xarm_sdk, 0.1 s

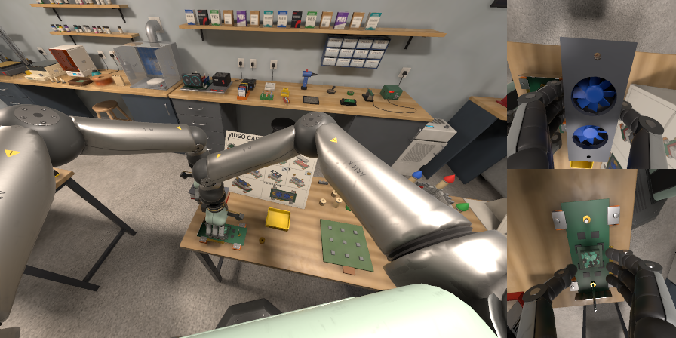R 451 60 62, -4 1 -100, -93 36 4, 44, tips 0 -31 145, 23 29 146, 0 30 147, -23 30 146. L 588 98 98, 0 1 -100, 93 -37 0, 52, tips 0 36 145, 23 -34 147, 0 -34 147, -23 -34 147. Base. Head -10 46. Camera 136 -13 705, 68 -12 -72, -17 -98 0
right.set_servo_cartesian([450.6, 59.8, 61.6, 177.4, -0.1, -111.4])
right.set_gripper_position(296)
right.move_thumb(0.0, -31.3, 145.2)
right.move_index(23.0, 29.4, 146.4)
right.move_middle(0.0, 30.3, 146.9)
right.move_ring(-23.0, 29.6, 146.3)
left.set_servo_cartesian([587.5, 97.8, 97.6, 180.0, -0.4, 68.5])
left.set_gripper_position(350)
left.move_thumb(0.0, 35.7, 144.7)
left.move_index(23.0, -34.2, 146.8)
left.move_middle(0.0, -34.0, 146.9)
left.move_ring(-23.0, -33.7, 146.8)
base.move(0.0, 0.0, 0.0)
head.move(-10.0, 46.1)

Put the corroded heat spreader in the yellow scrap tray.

right.set_servo_cartesian([449.9, 60.3, 46.2, 177.5, 0.0, -111.4])
right.set_gripper_position(300)
right.move_thumb(0.0, -31.5, 145.1)
right.move_index(23.0, 29.8, 146.5)
right.move_middle(0.0, 30.2, 146.9)
right.move_ring(-23.0, 29.4, 146.2)
left.set_servo_cartesian([587.3, 97.6, 99.2, 180.0, -0.5, 68.5])
left.set_gripper_position(249)
left.move_thumb(0.0, 8.6, 136.9)
left.move_index(23.0, -18.4, 143.9)
left.move_middle(0.0, -18.8, 143.9)
left.move_ring(-23.0, -18.5, 143.8)
base.move(0.0, -0.1, 0.0)
